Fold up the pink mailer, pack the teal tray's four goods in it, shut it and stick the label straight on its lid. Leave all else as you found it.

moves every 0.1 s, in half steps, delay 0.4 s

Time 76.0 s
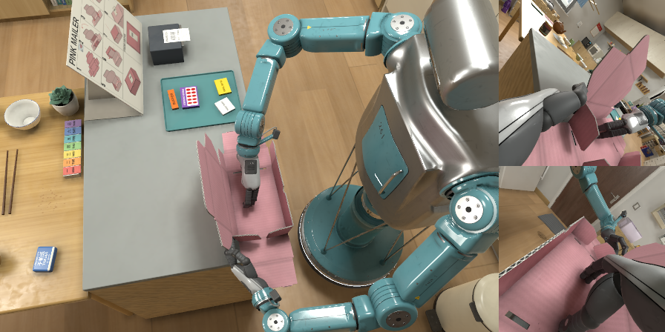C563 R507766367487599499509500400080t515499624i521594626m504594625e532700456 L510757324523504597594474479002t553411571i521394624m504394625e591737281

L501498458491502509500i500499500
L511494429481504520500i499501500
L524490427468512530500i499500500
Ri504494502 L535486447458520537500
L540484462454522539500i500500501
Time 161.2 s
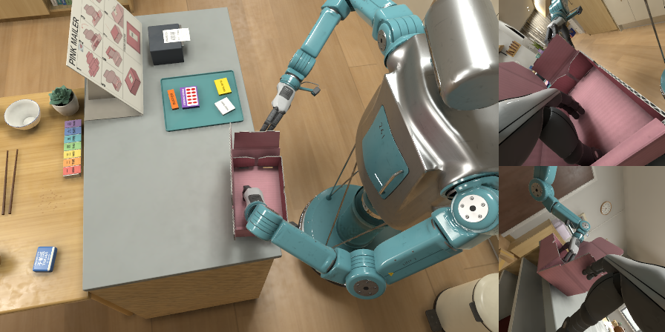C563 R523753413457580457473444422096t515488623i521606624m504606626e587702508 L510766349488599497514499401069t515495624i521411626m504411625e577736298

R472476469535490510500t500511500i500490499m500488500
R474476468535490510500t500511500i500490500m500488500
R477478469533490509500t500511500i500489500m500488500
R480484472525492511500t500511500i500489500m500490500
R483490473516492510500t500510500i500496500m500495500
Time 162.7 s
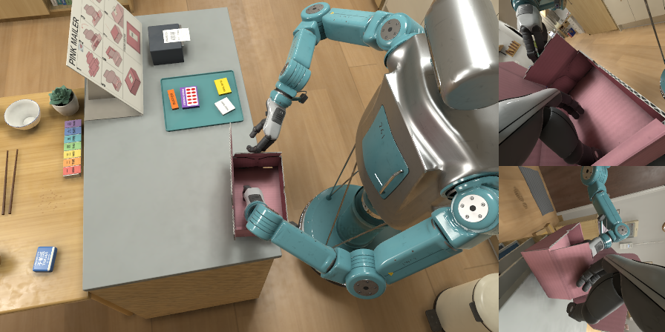C563 R510743394439579494499492400035t516522624i521572625m504573625e561716489 L510766349488599497514499401070t515495624i521411624m504411625e577736298

R493516479505498506500i501506501m500499500
R493520484i501506501
R495524485500500504500i501508501
R496524486500500504500 Li502493500
R496524486499500503500i500507501
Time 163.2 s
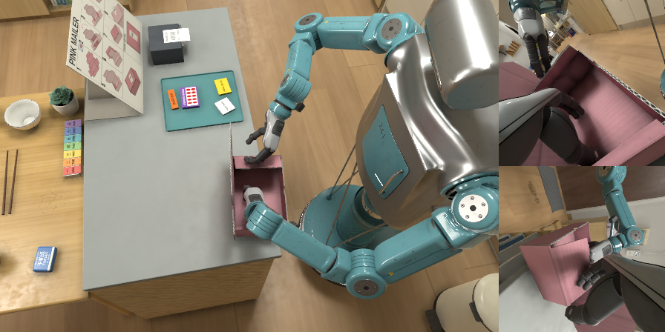C563 R508745388433574498504502400040t515519624i521571625m504576625e556720481 L510766349488599497514499401069t515495624i521411626m504411625e577736298

R495520489499500503500
R495514494
hold
Ri501500500 Li501494499
Ri501499500
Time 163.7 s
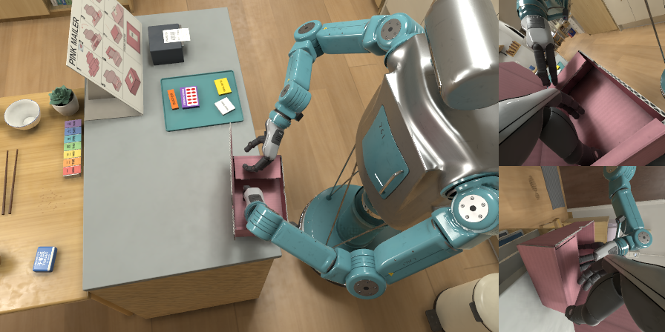C563 R507749384430571498504501400043t515519624i521578626m504575626e556724478 L510766349488599497514499401069t515495624i521411626m504411625e577736298

R496506502
R494518501501500497500i500498500
R492530502501500493500i500497500
R489534501501500493500i500497500
R487534501500500491500
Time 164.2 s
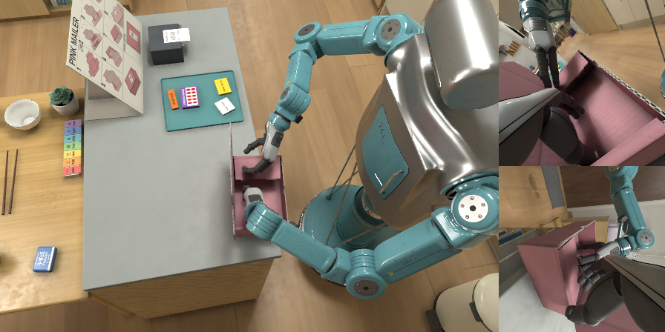C563 R507750384429571498504501400044t515519624i521579626m504575626e557725477 L509766349488599497514499401070t515495624i521411625m504411625e577736298

R491536504501500482500i500498500
R494536505502500475500
R495536504502500471500i501498500
R495532502502500475500
R495518502502500486500i501497500
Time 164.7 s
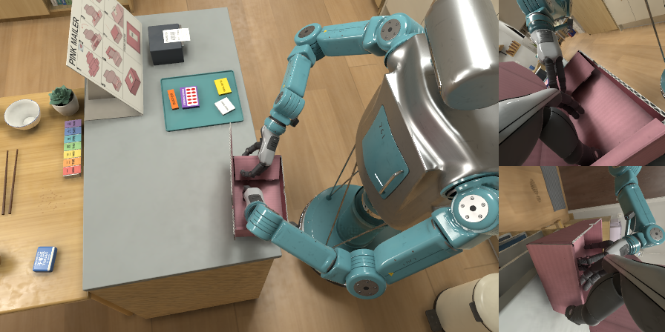C563 R506758384434575498504501400042t515519624i521576626m504575626e557726476 L510766349488599497514499401070t515495624i521410625m504411625e577736298

hold
R498502501499500498500
Ri500498499
Ri499498499
Rt500503500m500496500
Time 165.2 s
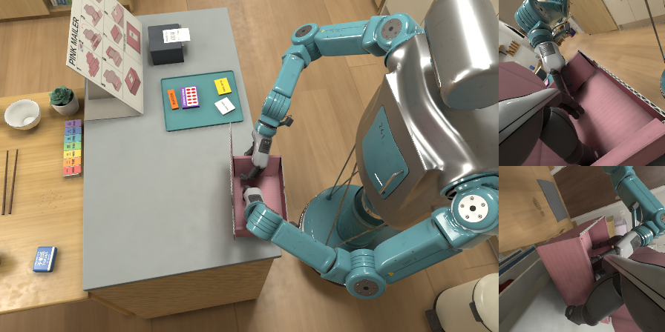C563 R506765385450586499505502400042t515519624i522575626m504575626e554724475 L510766349488599497514499401070t515495624i521410625m504411625e577736298

R497504503503500501500t500504500i499500500m500495500
R498504505t500504500m500494500 Li500495501
R498504505503500501500t500504500i500501500m500494500
R498504505503500503500t500504500m500500499
R496504506t500504500m500500499
R496504506503500501500t500504500
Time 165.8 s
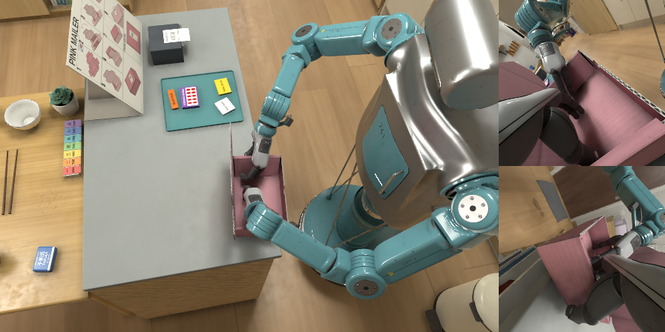C563 R506765385450587499505502400038t515521624i521575625m504572626e554724475 L510766349488599497514499401070t515495624i521410625m504411625e577736298

R496504506503500501500t500504500 Li501494499
R498504505503500503500t500504500m500499500
R499504507i501500500
R497504508498500501500t499503500
R497502508486500498500t499503500i501500500
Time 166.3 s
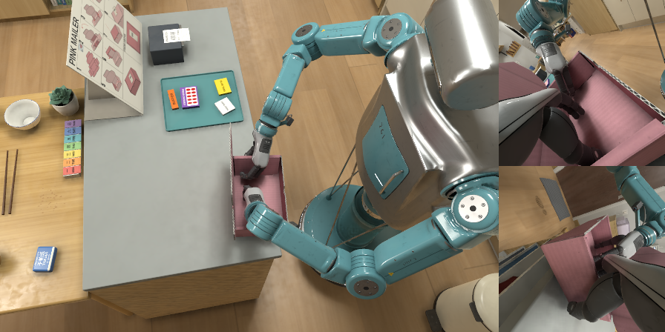C563 R506765386448586501505504400034t516526624i521577625m504573626e554724475 L510766349488599498514499401069t515495624i521411626m504411625e577736298

R497500508474500496500
R497498508468500497500t500503500
R495498509468500497500t500503500
R494498507472500495500t500503500
R496498506474500496500t500503500
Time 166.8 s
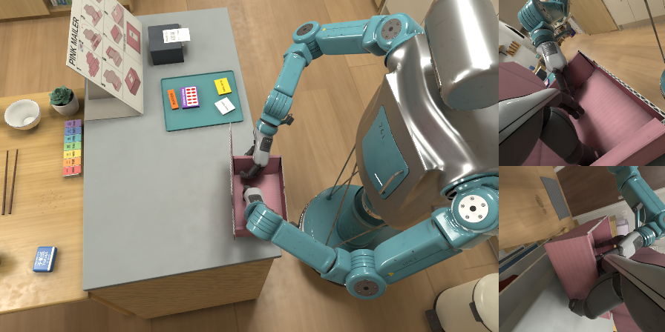C563 R506765387447585500505504400030t515531624i521578625m504574626e556724477 L510766349488599497514499401070t515495624i521410625m504411625e577736298

R498500505475500498500t500501499i499498500m500497499
R496500506478502499500t502515494i499489498m500492497
Rt503528487i499480496m501487496
Rt504533484i499478495m501485495
Rt504530485i500482496 Li501494499
